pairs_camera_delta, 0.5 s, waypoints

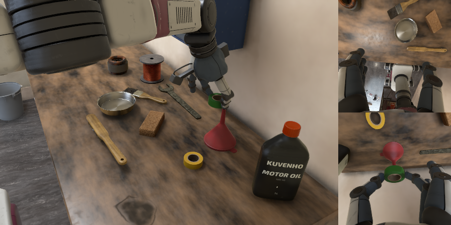R 121 -39 739, 30 67 68, -50 -50 71, 42, tips 0 -31 145, 23 78 145, 0 28 146, -23 78 145. L -251 -245 842, -2 84 54, 50 48 -72, 126, tips 0 76 145, 23 -74 147, 0 -74 147, -23 -74 147. Camera 522, 2 -84 -54

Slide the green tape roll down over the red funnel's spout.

R: position x=+20 y=+1 z=+20 rotation rx=+0.0 ry=-0.4 rz=-0.3 grip=-15 thumb thumb_x=+0 thumb_y=+18 thumb_z=-5 index index_x=+0 index_y=+0 index_z=+0 middle middle_x=+0 middle_y=-27 middle_z=-9 ring ring_x=+0 ring_y=+0 ring_z=+0 | L: position x=+0 y=+0 z=+0
